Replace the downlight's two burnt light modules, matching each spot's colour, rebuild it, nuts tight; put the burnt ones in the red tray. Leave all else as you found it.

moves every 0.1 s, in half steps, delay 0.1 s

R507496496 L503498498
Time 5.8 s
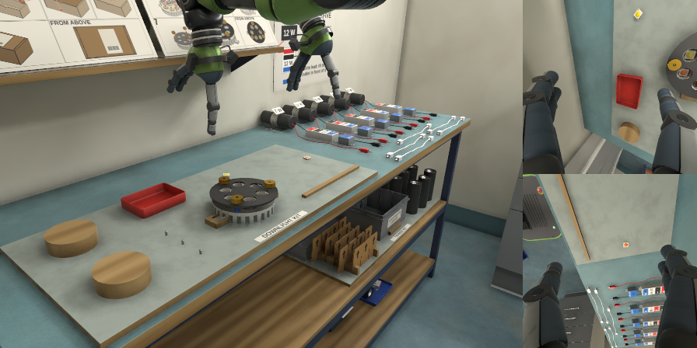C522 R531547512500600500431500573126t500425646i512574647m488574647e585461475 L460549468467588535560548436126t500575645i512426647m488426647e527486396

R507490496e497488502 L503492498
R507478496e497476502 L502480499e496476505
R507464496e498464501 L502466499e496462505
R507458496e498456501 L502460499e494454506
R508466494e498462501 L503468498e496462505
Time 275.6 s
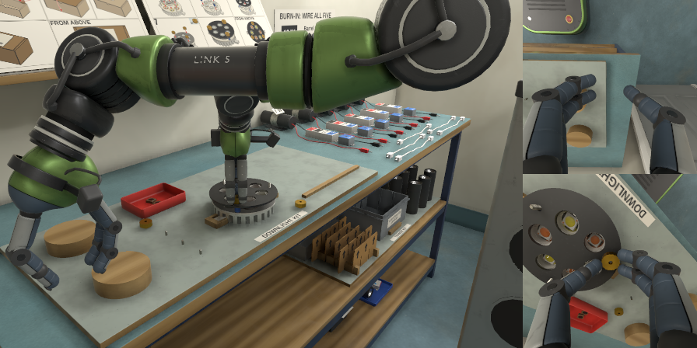C522 R484585433501600498528498404020t500481644i512518646m488518646e572504430 L439571351500600500429500430036t500527646i512474647m488474646e535502344

R499500498499352503500t500497501i500496500m500496500
R499500498499366503500
R499498498499378503500
R499498498500402504500t500501500i500499500m500499500
R498498501498438505500t500506498i500496498m500497498
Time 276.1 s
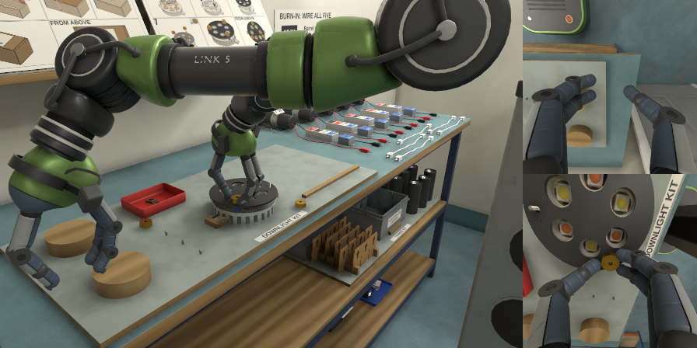C522 R484586433503600500592497462020t500479645i512516647m488515646e581505432 L439571351500600500429500430036t500527646i512474647m488474646e535502344

Rt500511496i500493497m500493497
Rt500511496i500491497m500491497
R499498498498498501500i500491497
Ri500490497m500490497
R500498500498504501500t500510497i500488496m500488496
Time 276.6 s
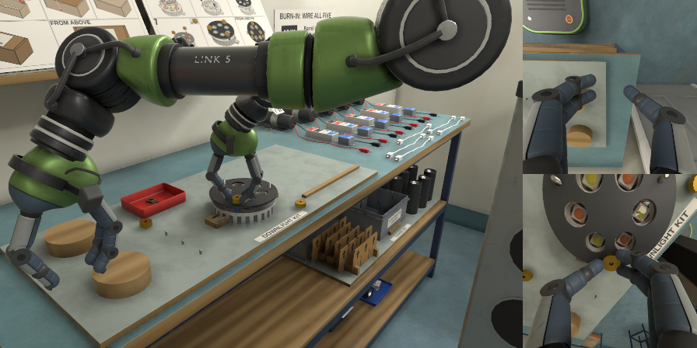C522 R484586433501600501599499489015t500483643i512516646m488515646e584505432 L440571351500600500429500430036t500527646i512474647m488474646e535502344

R502500499497532499500t500520491i500480492m500480491
R502500499497566499500t500529484i500474487m500473486
R502500499498598501500i500474487
R500504500498622501500t500524486m500475488
R500504500499636503500i500476488
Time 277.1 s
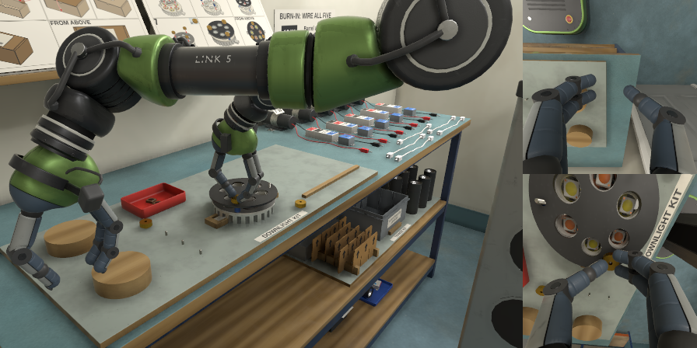C522 R484585433502600500590498456007t500489642i512512645m488513645e582505432 L440571351500600500429500430036t500527646i512474647m488474646e535502344

R502504499499646503500
R502504499501648502500t500525485
R502504499501648502500
R502504499500648500500
R502504499500648500500
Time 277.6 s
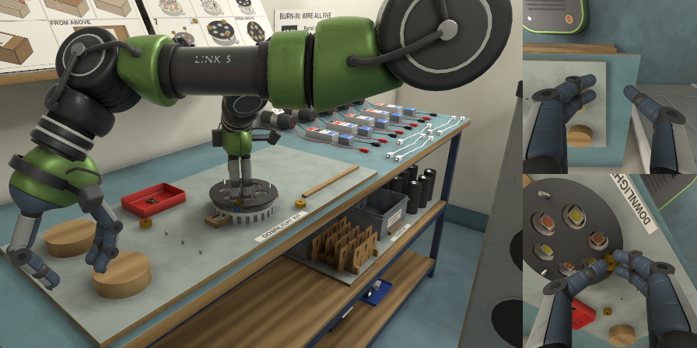C522 R485585433500600498513499401007t500489642i512512645m488513645e570503430 L440571351500600500429500430036t500527646i512474647m488474646e535502344

R502504499500648500500
R502504499500648500500
R502504499500648500500
R504504498498648501500
R504504498498648501500
